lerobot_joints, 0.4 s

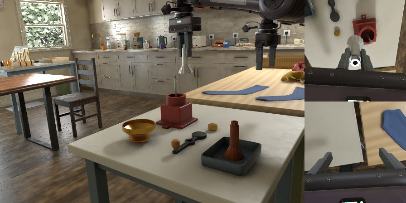R joints -4 -7 -1 107 -31 -104 30, 417 -153 996, 0 0 -100, 0 -100 0, 110. L joints 30 -3 -13 76 14 -107 83, 584 137 1065, -1 0 -100, 99 -12 -1, 23. Torso joints 945. Base. Camera 21 873 1127, 69 -68 -24, -71 -70 -6
{"right_j1.pos": -4.4, "right_j2.pos": -7.1, "right_j3.pos": -1.0, "right_j4.pos": 106.7, "right_j5.pos": -30.8, "right_j6.pos": -104.2, "right_j7.pos": 30.5, "right_grip.pos": 100, "left_j1.pos": 30.0, "left_j2.pos": -3.3, "left_j3.pos": -13.2, "left_j4.pos": 76.1, "left_j5.pos": 13.7, "left_j6.pos": -106.5, "left_j7.pos": 83.0, "left_grip.pos": 21, "t1.pos": 944.8, "forward.pos": 0.0, "left.pos": 0.0, "turn_left.pos": 0.0}

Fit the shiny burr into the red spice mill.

{"right_j1.pos": -4.7, "right_j2.pos": -7.2, "right_j3.pos": -1.0, "right_j4.pos": 107.0, "right_j5.pos": -30.8, "right_j6.pos": -104.2, "right_j7.pos": 30.5, "right_grip.pos": 100, "left_j1.pos": 40.1, "left_j2.pos": -5.8, "left_j3.pos": -10.4, "left_j4.pos": 61.0, "left_j5.pos": 12.1, "left_j6.pos": -101.0, "left_j7.pos": 80.7, "left_grip.pos": 11, "t1.pos": 944.9, "forward.pos": -0.1, "left.pos": -0.2, "turn_left.pos": 0.0}
